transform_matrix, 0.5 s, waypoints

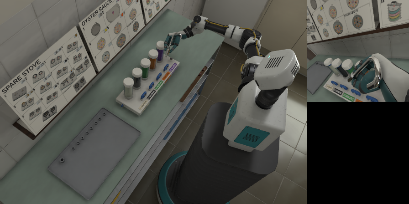R 443 -454 232, 12 84 -54, 99 -15 0, 6, tips 15 33 125, 24 60 126, 5 48 122, -10 43 56, -22 42 51. Base. Camera 298 655 1485, 9 -51 -86, -95 -29 8
matrix: 0.080 0.989 0.124 0.443 0.530 -0.147 0.835 -0.454 0.844 -0.001 -0.536 0.232; gripper: 0.006; thumb: 0.015 0.033 0.125; index: 0.024 0.060 0.126; middle: 0.005 0.048 0.122; ring: -0.010 0.043 0.056; little: -0.022 0.042 0.051
base: 0.000 0.000 0.000

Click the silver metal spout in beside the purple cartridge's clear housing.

matrix: 0.080 0.989 0.124 0.443 0.530 -0.147 0.835 -0.455 0.844 -0.002 -0.536 0.232; gripper: 0.000; thumb: 0.020 0.046 0.121; index: 0.021 0.047 0.121; little: -0.021 0.041 0.052
base: -0.016 -0.051 -0.001
